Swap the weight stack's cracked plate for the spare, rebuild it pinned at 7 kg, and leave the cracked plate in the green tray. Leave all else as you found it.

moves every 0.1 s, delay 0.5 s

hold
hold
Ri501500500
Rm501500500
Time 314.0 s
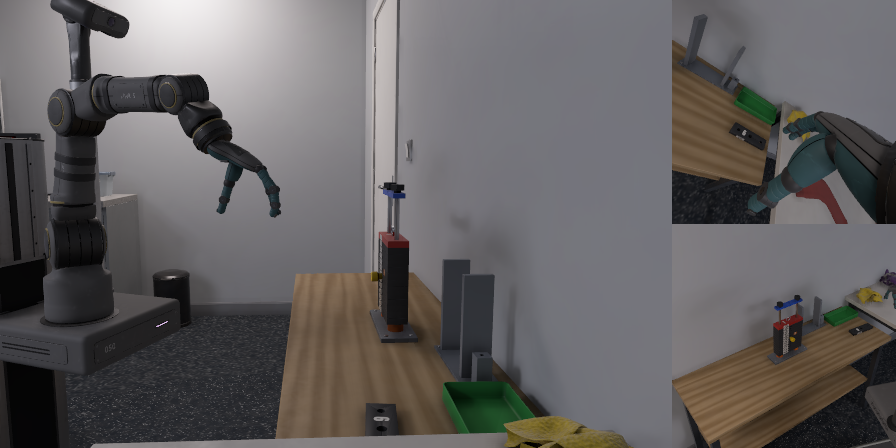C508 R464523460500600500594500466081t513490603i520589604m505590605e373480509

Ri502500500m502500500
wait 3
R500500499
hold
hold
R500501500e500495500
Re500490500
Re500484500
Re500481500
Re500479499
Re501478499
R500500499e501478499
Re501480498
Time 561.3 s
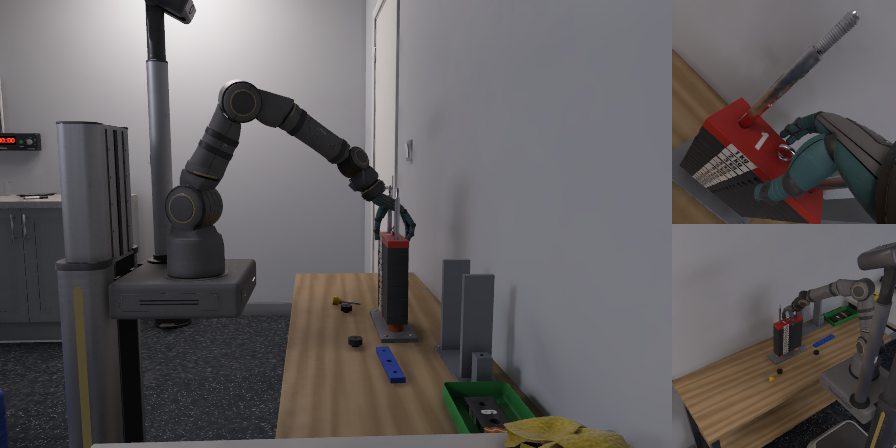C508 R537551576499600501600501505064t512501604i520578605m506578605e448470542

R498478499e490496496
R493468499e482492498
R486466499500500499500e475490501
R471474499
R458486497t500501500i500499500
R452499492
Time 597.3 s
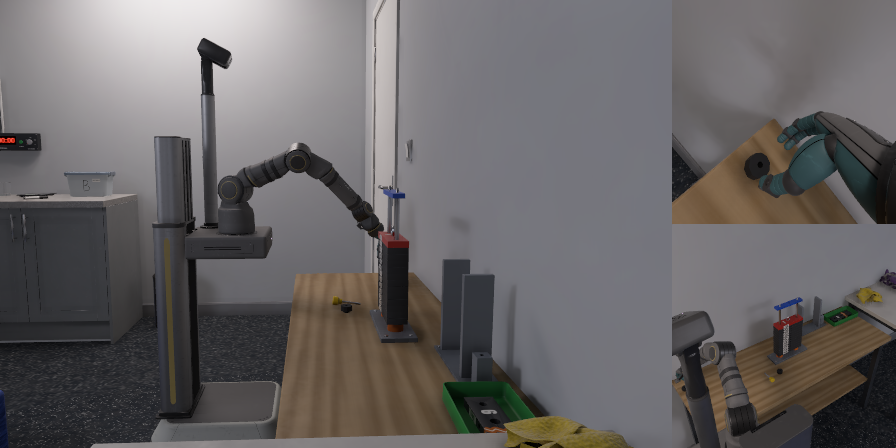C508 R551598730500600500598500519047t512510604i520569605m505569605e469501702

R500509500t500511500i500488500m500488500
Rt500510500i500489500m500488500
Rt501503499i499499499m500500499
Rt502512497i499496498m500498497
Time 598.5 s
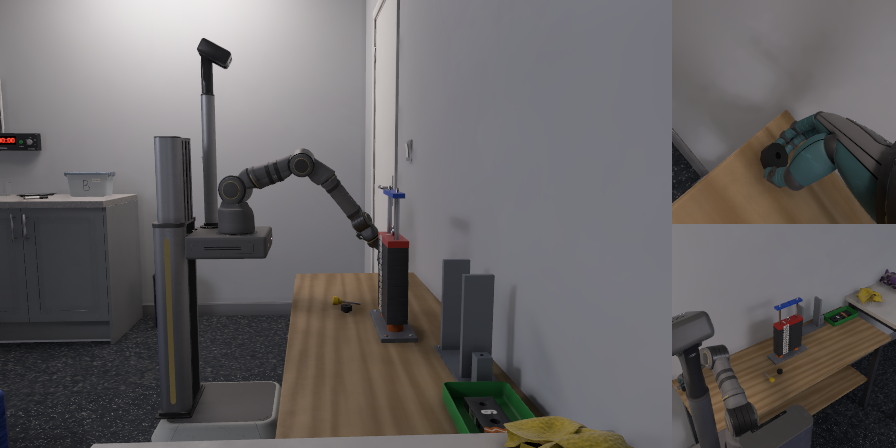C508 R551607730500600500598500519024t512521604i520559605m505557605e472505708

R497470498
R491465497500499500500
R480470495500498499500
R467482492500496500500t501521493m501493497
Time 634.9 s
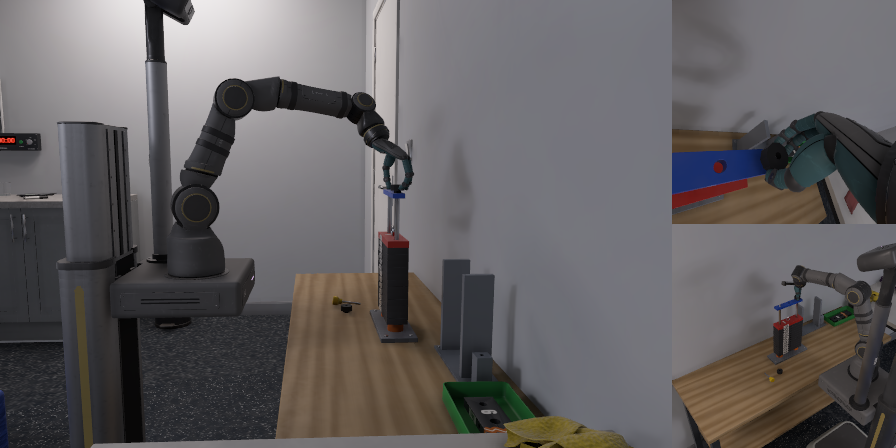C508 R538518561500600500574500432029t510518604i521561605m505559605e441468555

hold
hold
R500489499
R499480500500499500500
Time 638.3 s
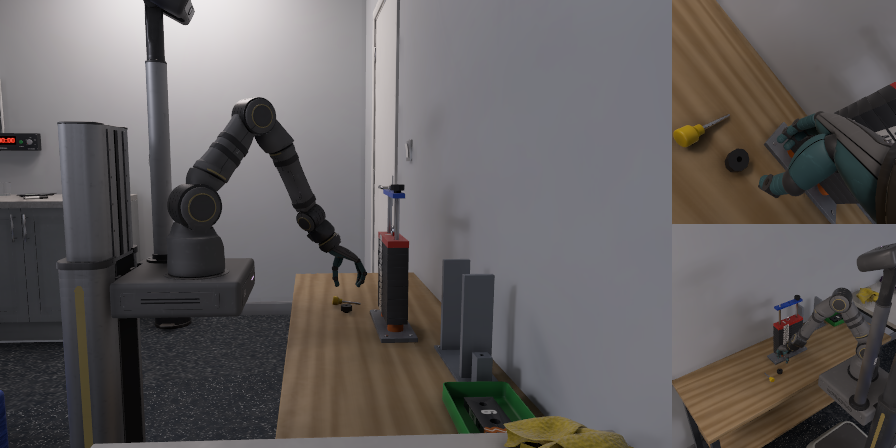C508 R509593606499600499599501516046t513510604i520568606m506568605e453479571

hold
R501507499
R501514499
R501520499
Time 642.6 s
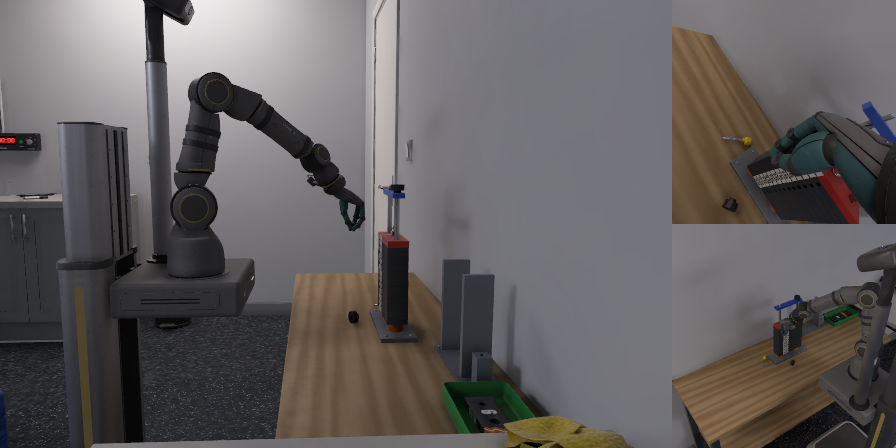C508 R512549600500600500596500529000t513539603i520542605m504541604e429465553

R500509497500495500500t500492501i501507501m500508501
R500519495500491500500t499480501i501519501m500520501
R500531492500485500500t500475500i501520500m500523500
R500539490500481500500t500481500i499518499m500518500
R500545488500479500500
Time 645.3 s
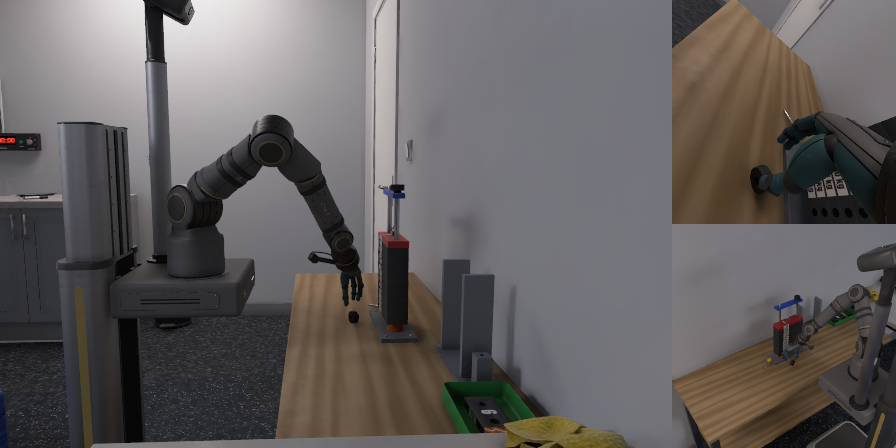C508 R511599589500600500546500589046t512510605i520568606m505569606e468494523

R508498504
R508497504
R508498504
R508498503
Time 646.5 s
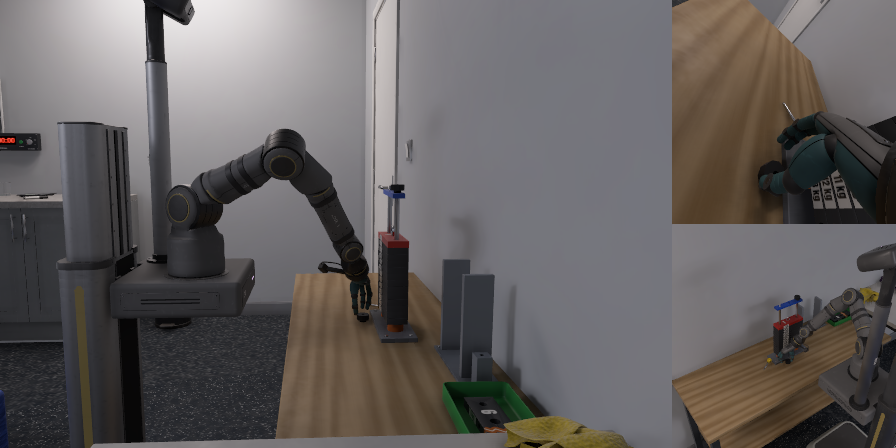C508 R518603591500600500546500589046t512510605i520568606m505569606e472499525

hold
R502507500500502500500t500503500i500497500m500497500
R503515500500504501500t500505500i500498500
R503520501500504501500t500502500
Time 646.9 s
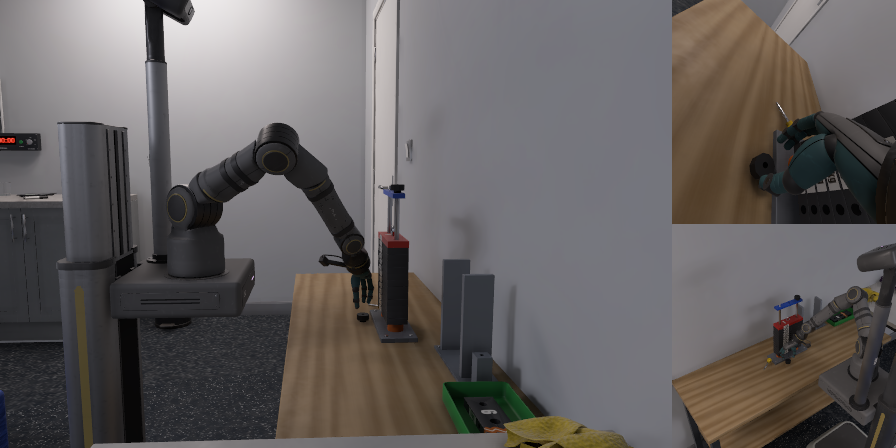C508 R518597588501600500546500589046t512510605i520568606m505569606e469497522

R502521501t500504499i500498499m500498499
R501518500t501508499i500496500m500496499
R500515499t500504500i500495500m500495500
R499509499t500507500i500491500m500490500
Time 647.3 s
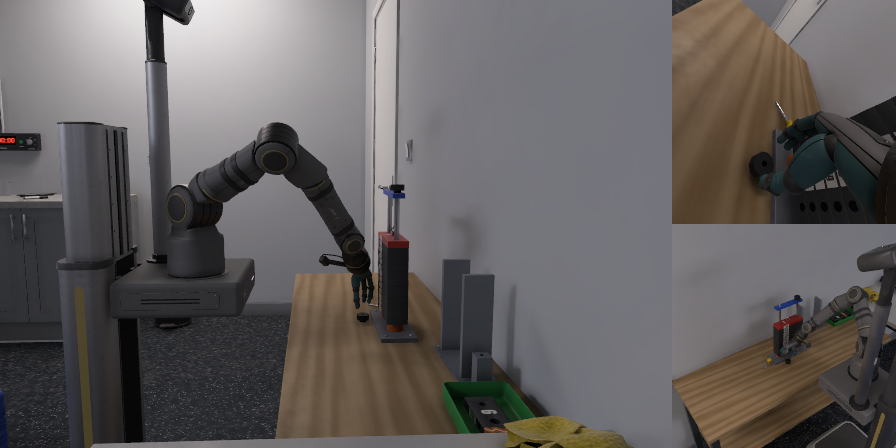C508 R519599588500600500548500588042t513512605i520567606m505567606e470498523

R500504500t500510500i500488500m500489500
R500501500t500502500i500497500m500499500
Rt500506498i500500499m500501499
Rt501511497i499499498m500499498
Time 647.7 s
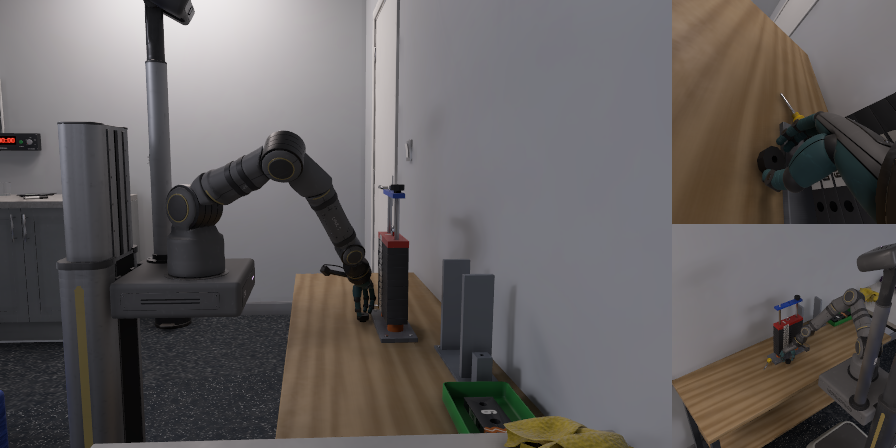C508 R519606588499600500550500587032t513518604i520563605m505563605e473502524

Rt501512497i499496499m500497498
Rt501511498i499493499m500494499
Rm500494499
hold
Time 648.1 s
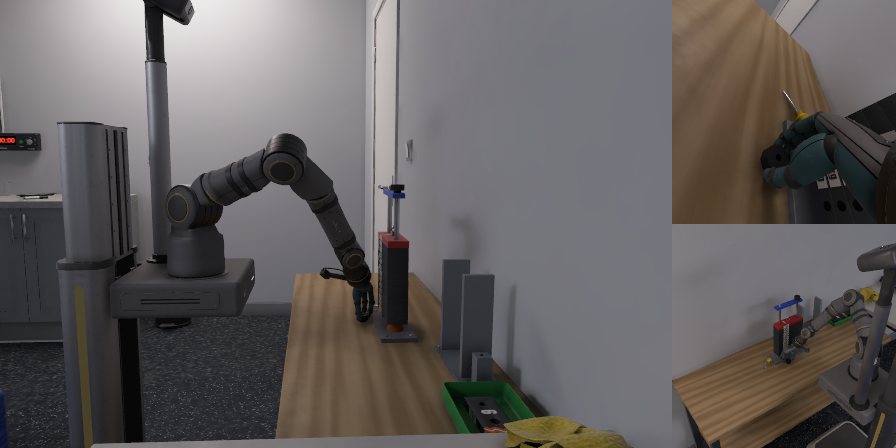C508 R519607588500600500550500587027t513520604i520560605m505560605e474502524

hold
R500494500
R499487500
R497481500
R495480499
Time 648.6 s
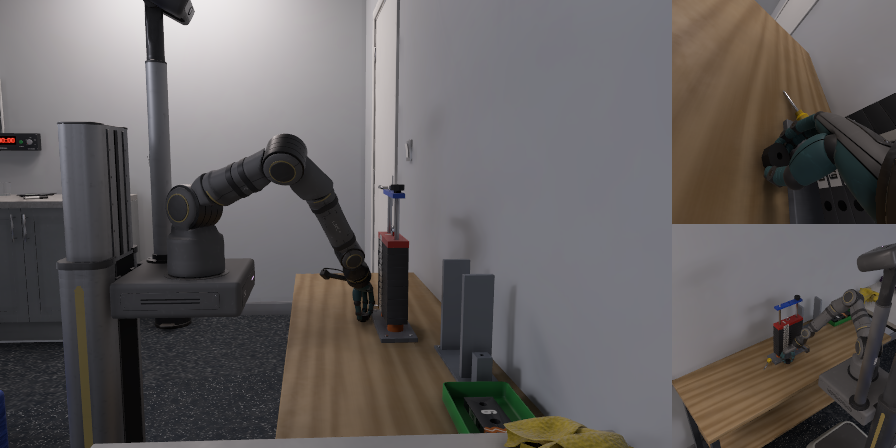C508 R519607588500600500550500587026t513521604i520559605m505559605e474503524

R496486499
R498493499500500500500
hold
hold
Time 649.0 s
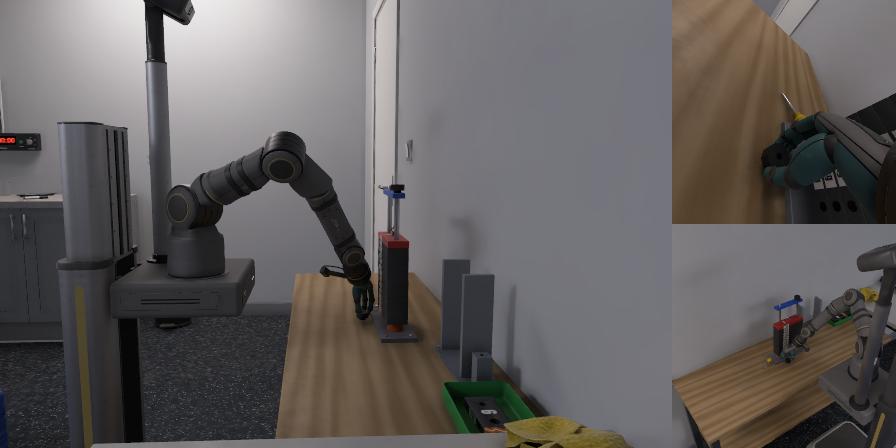C508 R519604588500600500550500587026t513520604i520559605m505559605e472500524

R500489500500501500500t502512497
R499478500500503500500
R498463501500504500500
R498454501500505500500
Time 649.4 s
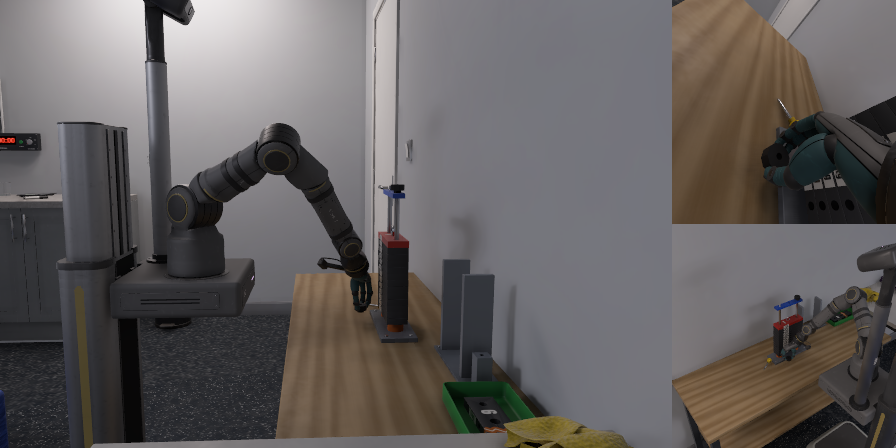C508 R518600588500600500550500587026t513520604i520559605m505559605e470497524

R498448501500505500500
R498446501500505500500
R498445501500506500500
R498445501500506500500
R498445501500507500500
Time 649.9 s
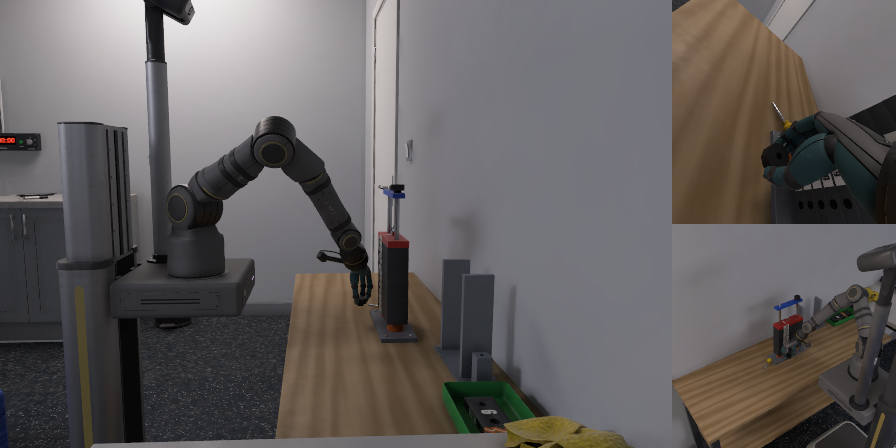C508 R518592588500600500553500585026t513521604i520559605m505559605e465489525

R499445501501508501500
R499445500501510501500
R500445500500511500500
R500445500500513500500
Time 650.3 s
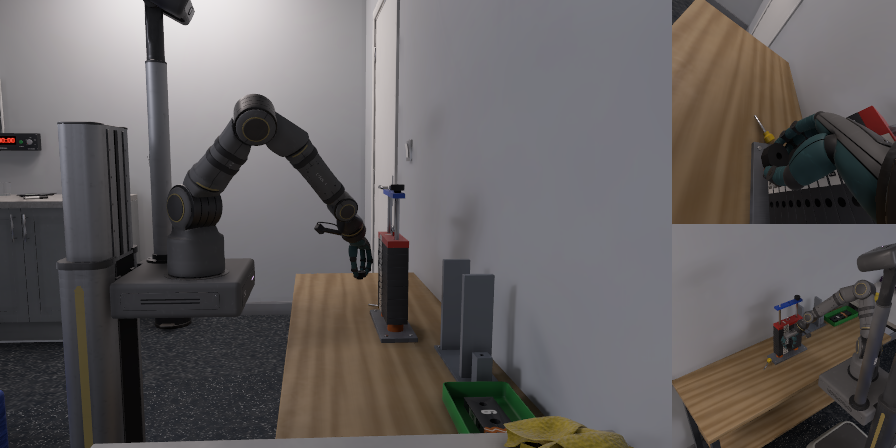C508 R517573588500600500559500581026t513521604i520559605m505559605e453478527

R500444501500514500500
R500445501500514500500e466488524
R500447501500515501500e474494513
R501447501500515501500e483497502
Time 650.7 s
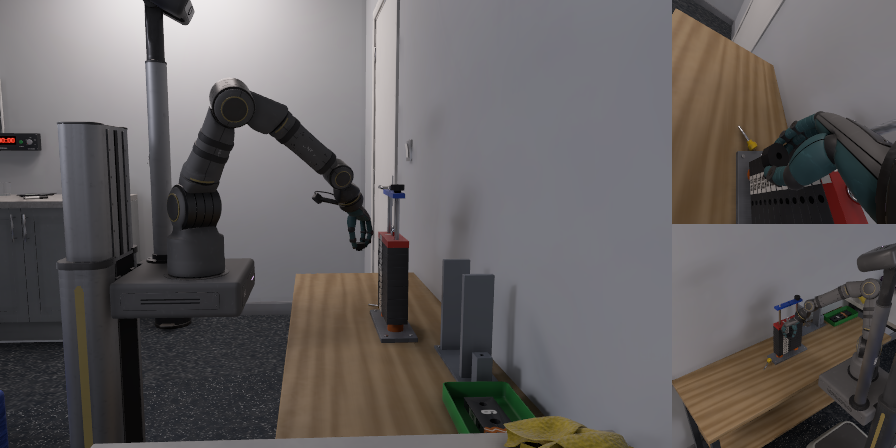C508 R516553589500600500567500574026t513521604i520559605m505559605e440470531

R504447500500515500500e489499502
R514453501500513500500
R526463501500511500500
R539477503500507500500e512504572
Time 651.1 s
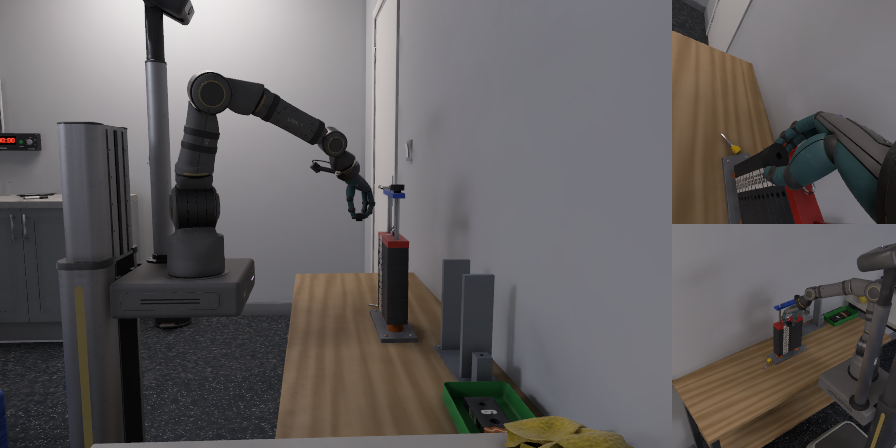C508 R516532589500600500580500561026t513521604i520559605m505559605e428465540

R547488504e524513576
R545498503
R536503502
R521503500
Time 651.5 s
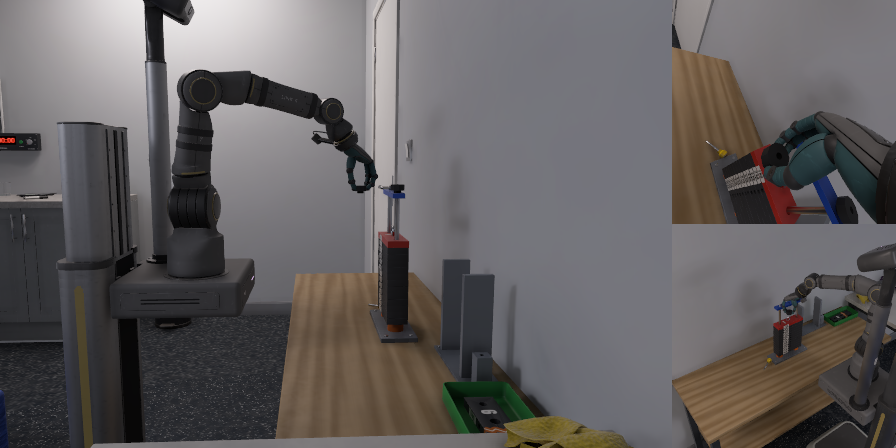C508 R519517589500600500588500548026t513521604i520559605m505559605e426464546

hold
hold
hold
hold
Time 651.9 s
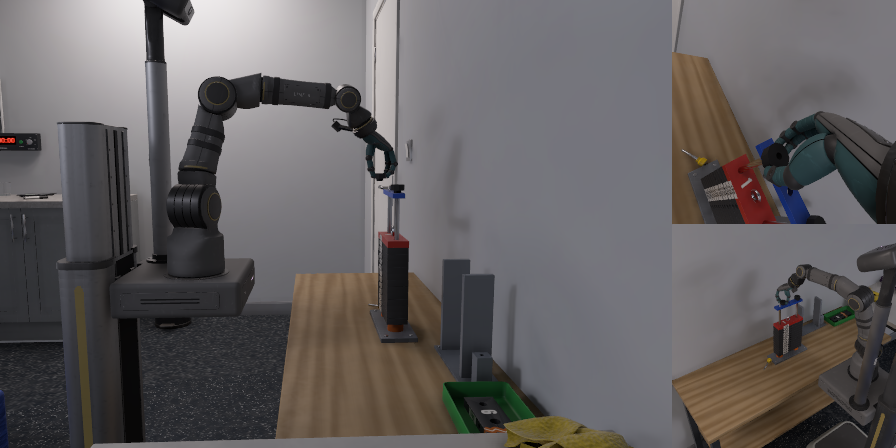C508 R534512591499600499590501544026t513521604i520559605m505559605e435469568

R500501498
R499502497501501499500
R499504496
R499504497
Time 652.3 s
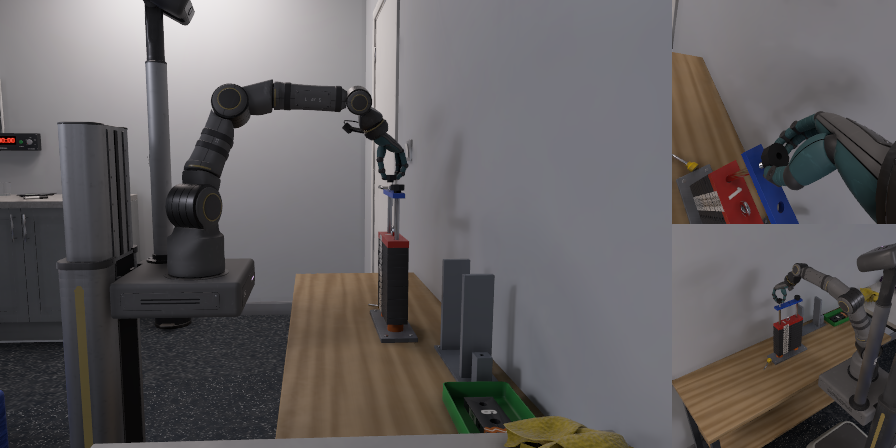C508 R537513591500600500590500544026t513521604i520559605m505559605e437470569

R500505498
R500506499
R500506499
R500505500
hold
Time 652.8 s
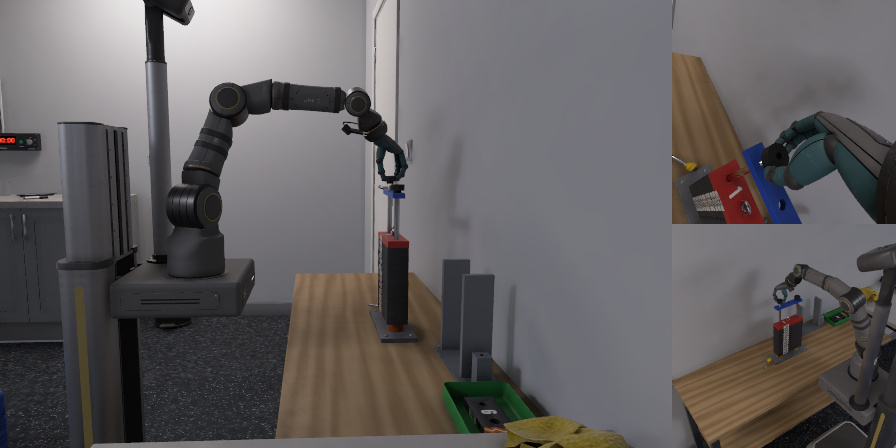C508 R537514590501600501590499543026t513521604i520559605m505559605e436470568

hold
hold
hold
R500500499500517500500
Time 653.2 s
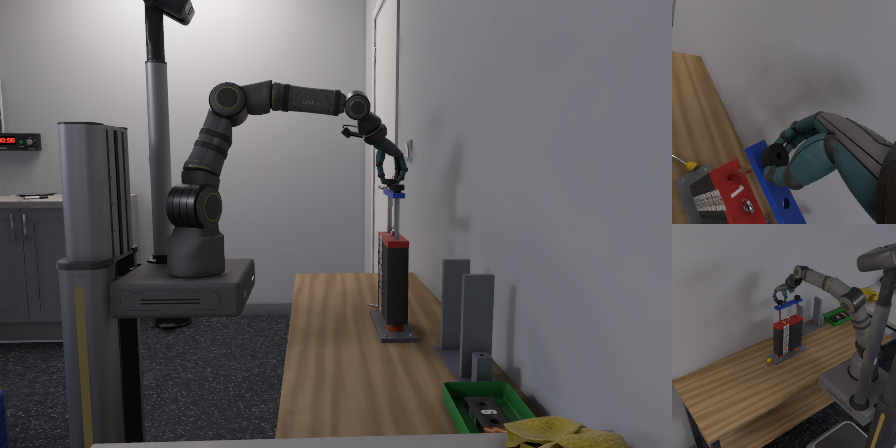C508 R537516590501600501590499543026t513521604i520559605m505559605e436470568

R500500499500533501500
R500500499500545500500
R500499499500548500500t501508498i499495499m500496499
R500499499499544499500t500503500i500498500m500499500
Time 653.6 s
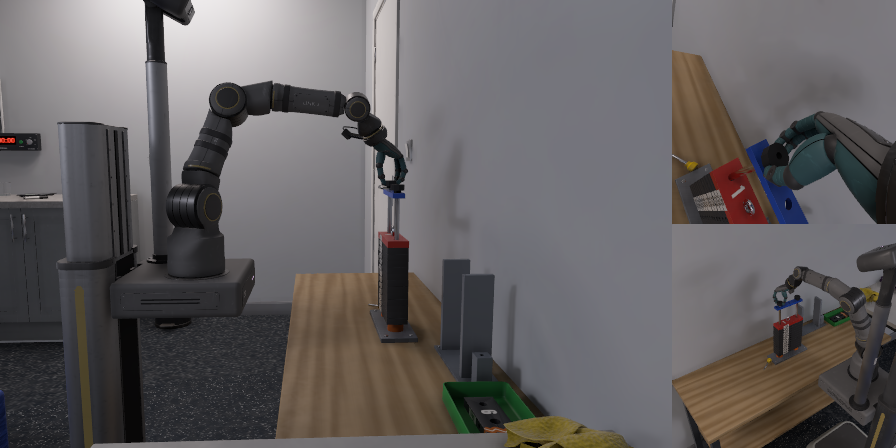C508 R537517590501600501591499542026t513521604i520560606m505559605e436470568

R501499499499537500500t500499500i500501500m500501500
R501500499500524500500t500499500i500501500m500501500
R501500499500512500500t501499500i500502500m500502500
Rt501499500i500503500m500503500
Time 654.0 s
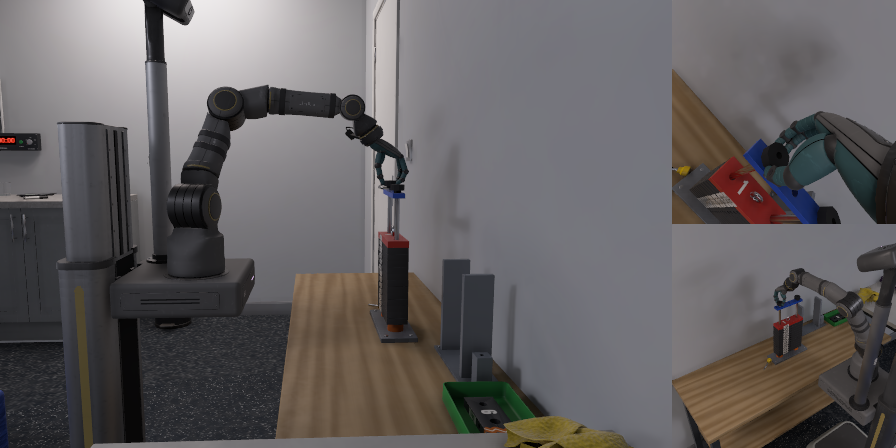C508 R537517590500600501600500499026t513521604i520560606m506559605e433473579

Rt501495500i500506500m500506500
Rt501489500i500509500m500509500
Rm500508500
Rt500494500
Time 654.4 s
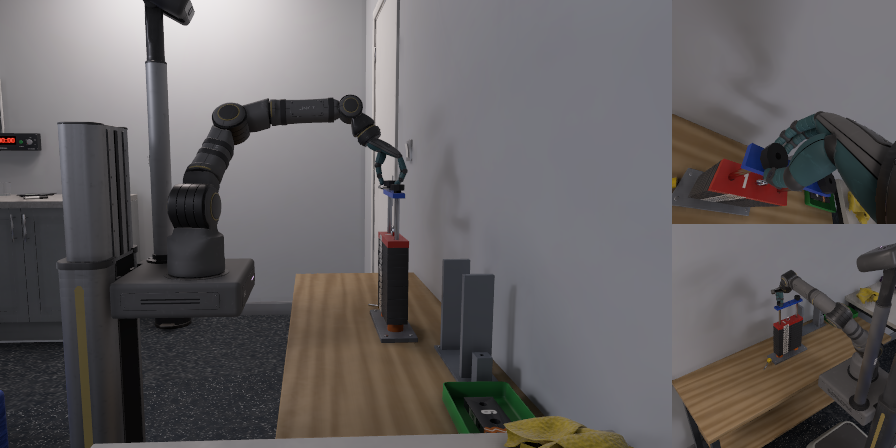C508 R537517590500600500594500466030t512518604i521561606m506560605e434480588

hold
R504500498
R511500496
R516500498i499500500
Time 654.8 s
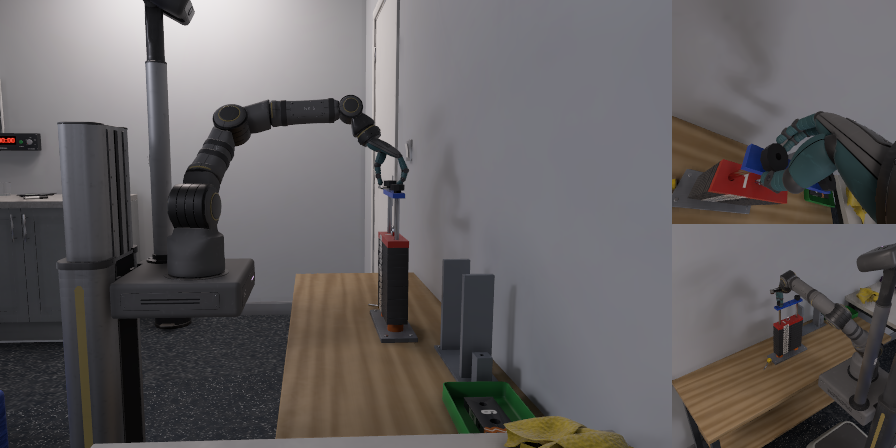C508 R537517590500600500594499465047t513510605i521570606m506569605e434480589

R519500504
R522500508
R528500506501500500500t501506500
R529500494t501509500
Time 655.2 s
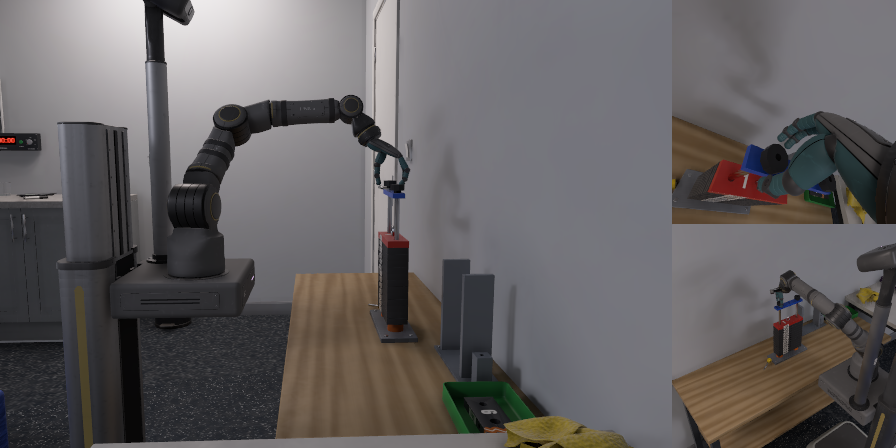C508 R539517590500600500594499465050t513508605i521571606m506571605e435481588

R524500478t500510500
R509500470t499509500
R489499472t497506500
R476499484t499500500
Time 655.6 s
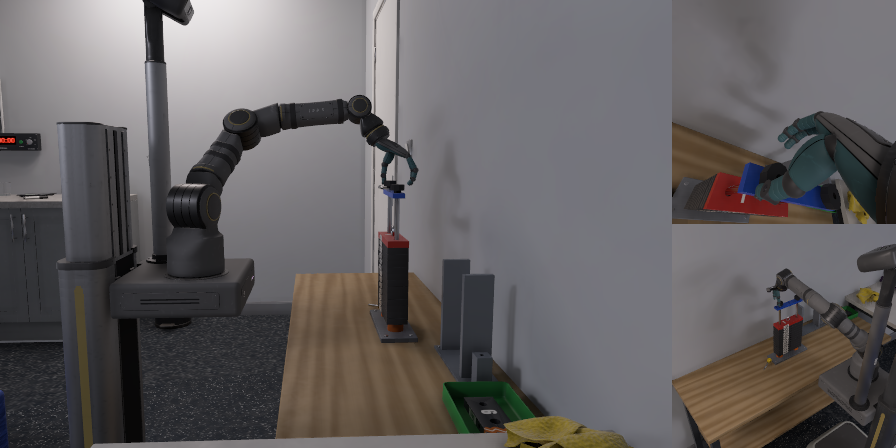C508 R545517592500600500594500465057t513501604i520571606m506571605e443485589

R472500498t500497500
R477501510t500495500
R484501519t501492501
R495500523t502491501
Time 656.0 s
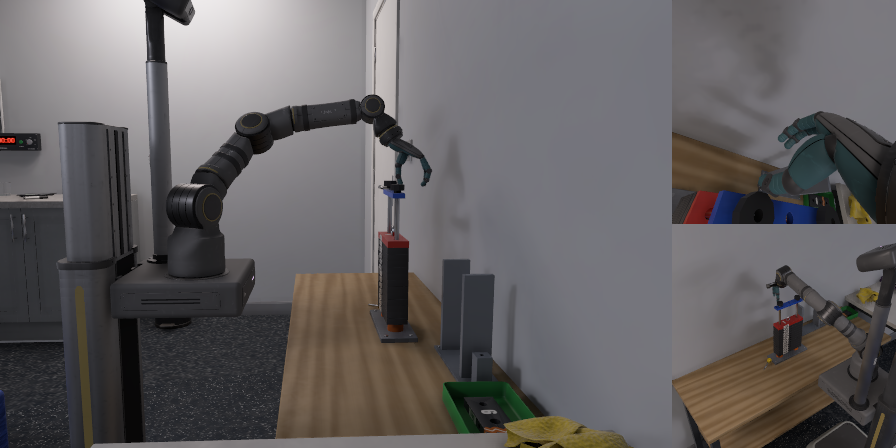C508 R549517585500600501594500465047t513511604i520571606m506571605e447484586

R507500522t506492501
R518500517t509497500
R527500509t509502500
R528500495t507506500
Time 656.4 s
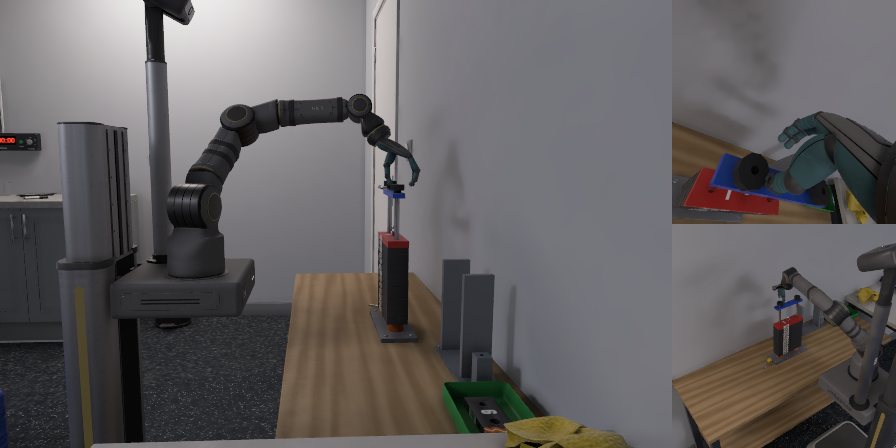C508 R541517585500600500594500465046t508512604i520571606m506571605e438481587

R524501479t504508500
R510500471t500508500
R490499473t497506500
R476500484t496503501
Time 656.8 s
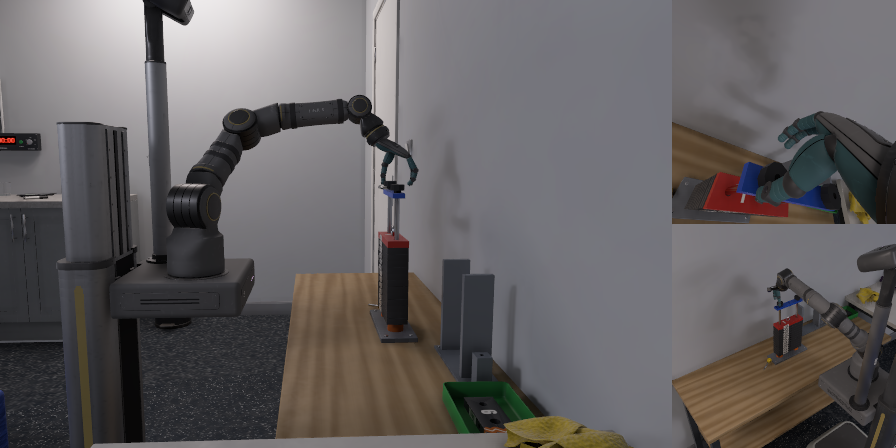C508 R545517592500600500594500465059t514499604i520571606m506571605e443484589

R471500498t495499501
R476501510
R484501520t498492500
R496501523t501491500
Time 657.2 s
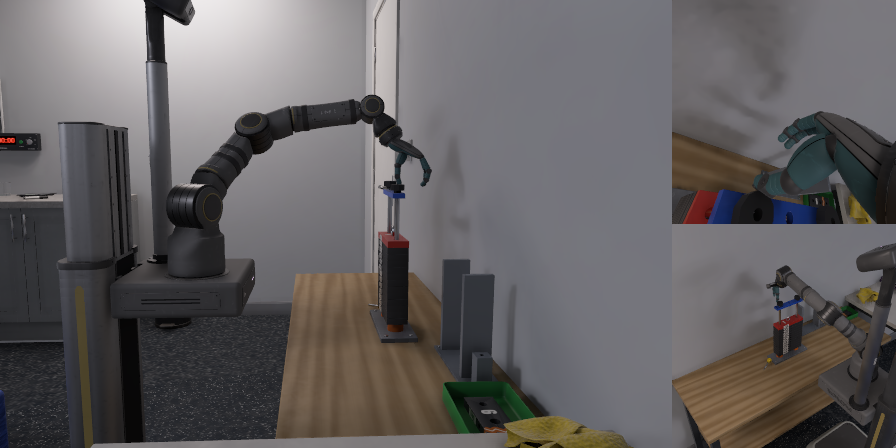C508 R548517584500600501594500465047t517511604i520571606m506571605e447484586

R507500522t505492500
R518500518t508496500
R527500509t509501500
R529500496t508506501
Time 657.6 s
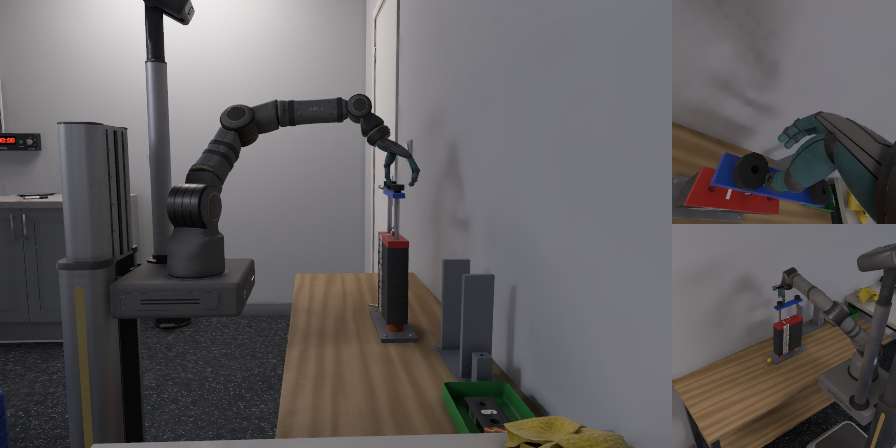C508 R541517585500600500594500465046t508512605i520571606m506571605e438481587

R525501479t504508500
R510500471t500509500
R490499472t497508500e485484492
R476499484t496504500
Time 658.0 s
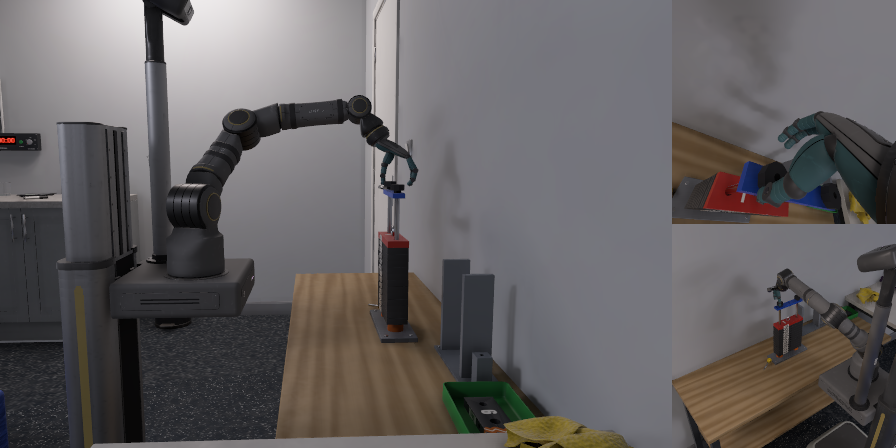C508 R545517592500600500594500465058t513500604i520571606m506571605e443485589

R472500498t496501500
R476501510t496495501
R484501519t498491501
R495501523t501490501
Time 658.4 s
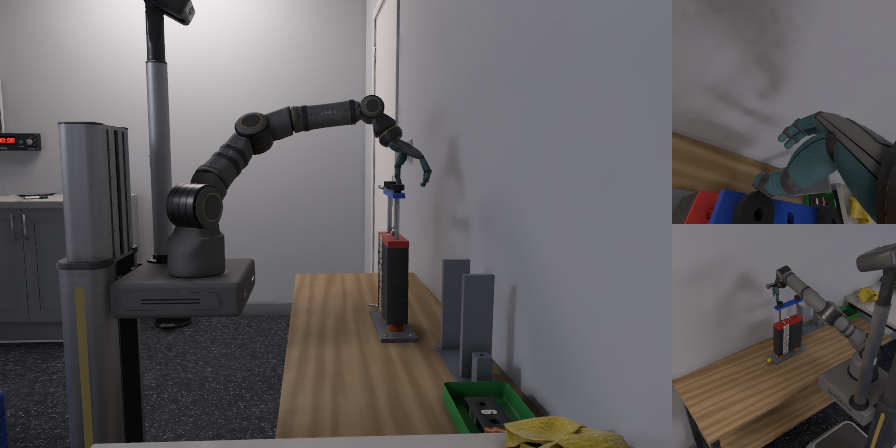C508 R549517585500600500594500465049t517509604i520571606m506571605e446484586

R507501523t504491500
R518500518t507495500
R527500510t509501500
R529500496t508506501
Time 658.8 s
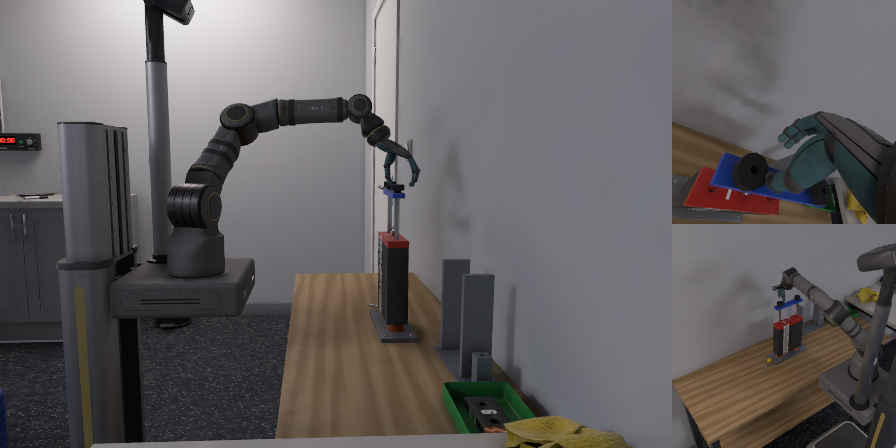C508 R541517585500600501594500465045t508513604i520571606m506571605e438480587

R525501479t504508500
R510500470t501509500
R490499472t498508500
R476500483t495505500
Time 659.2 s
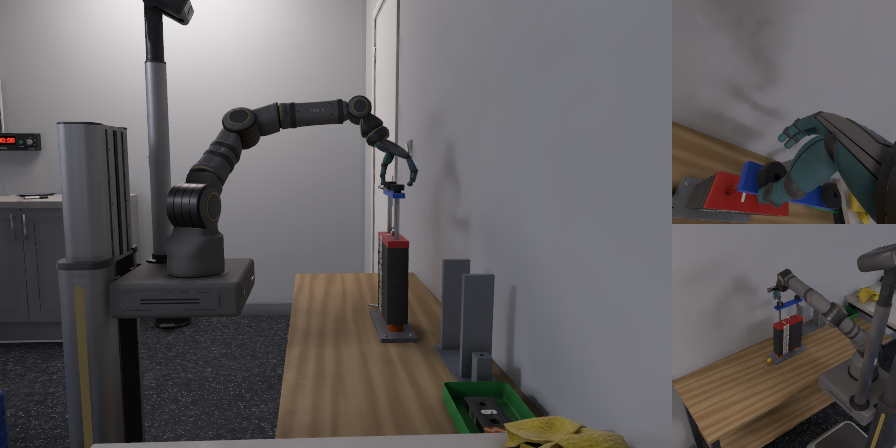C508 R546517592500600500594500465058t514500604i520571606m506571605e443484588

R471500498t495502500
R476501510t495496501
R485501520t497492501
R496500523t500491501
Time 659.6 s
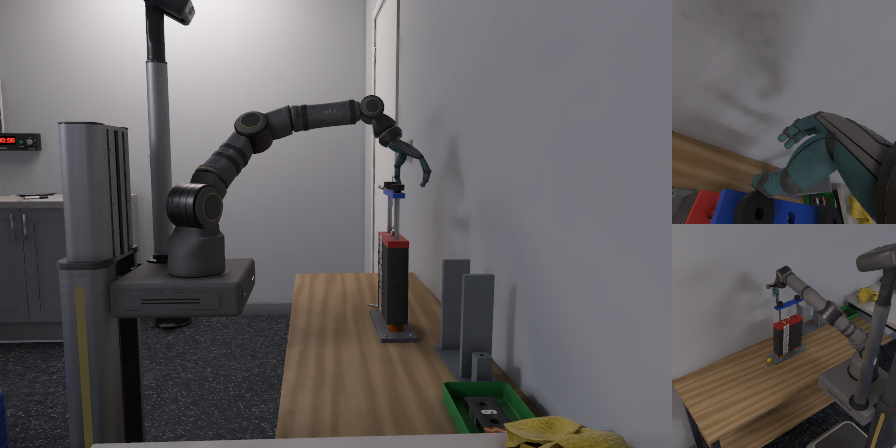C508 R548517584500600501594500465047t518511604i520571606m506571605e446484586

R507500523t504491500
R518500518t508495501
R527501510t510500501
R529500496t509506501
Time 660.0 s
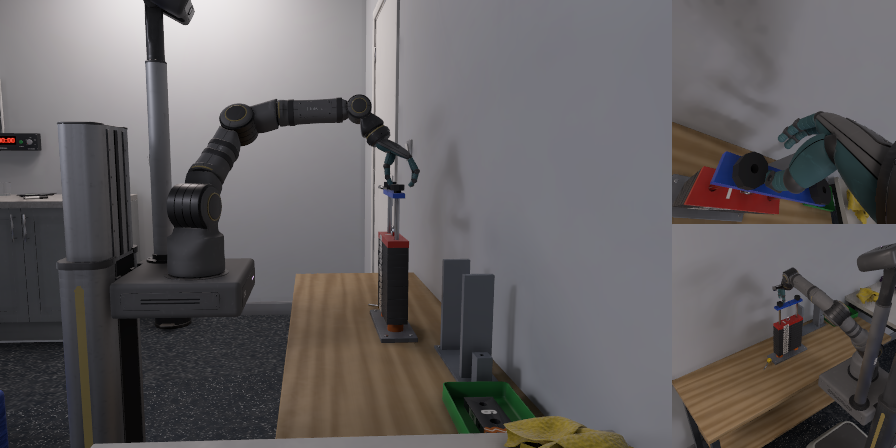C508 R541517585500600501594500465044t508514604i520571606m506571605e438480587

R525501479t506510501
R510500471t502511500
R491499472t498510500
R477499483t495506500
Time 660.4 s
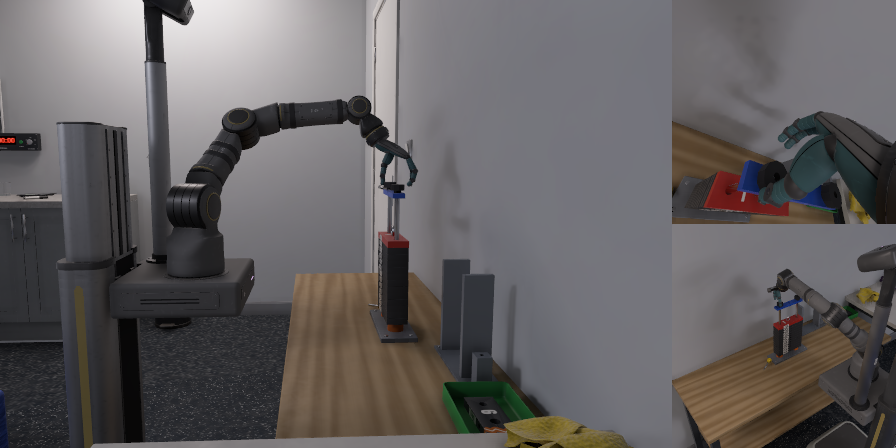C508 R544517592500600500594500465060t511498604i520571606m506571605e442484588

R472500498t495502500
R476501510t494496500
R484501519t496491500
R488501521t500489500
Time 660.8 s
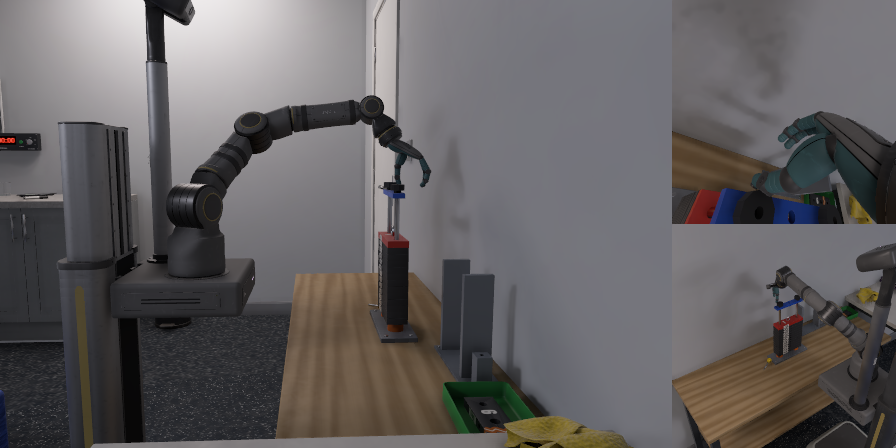C508 R548517584500600501594500465046t518512604i520571606m506571605e446484586

R487500518t504489501
R488500512t507493501
Rt505497501
Rt502502500
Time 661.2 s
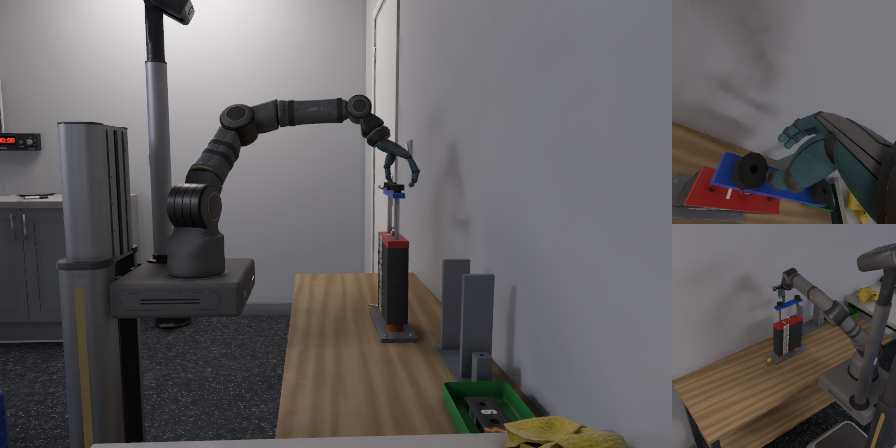C508 R541518585500600500594500465042t508516604i520571606m506571605e437481587

Rt500503500
R500500500
hold
hold
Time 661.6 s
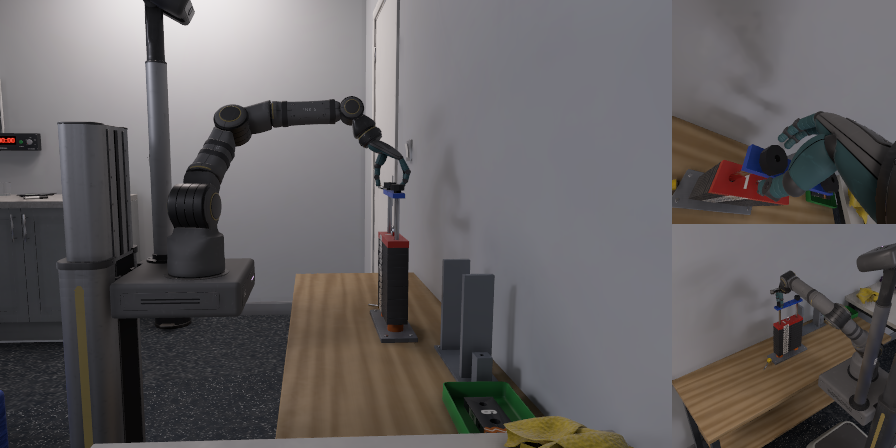C508 R537518590500600500594500465053t513505605i520571606m506571605e434481589

R508500493
R515500489
R519500495
R517500506
R513500514
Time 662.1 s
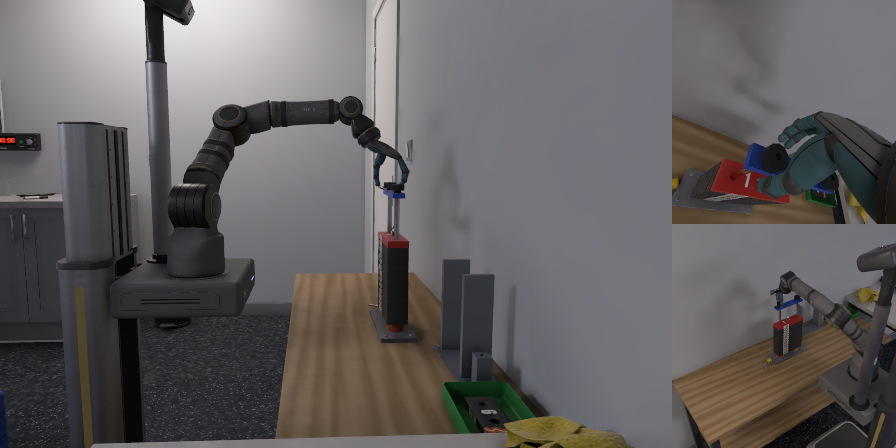C508 R537518591500600500594500465051t513507605i520571606m506571605e433481589

R506500517t503508501
R485499512t504510501
R464499504t503510500
R461499492t501503500
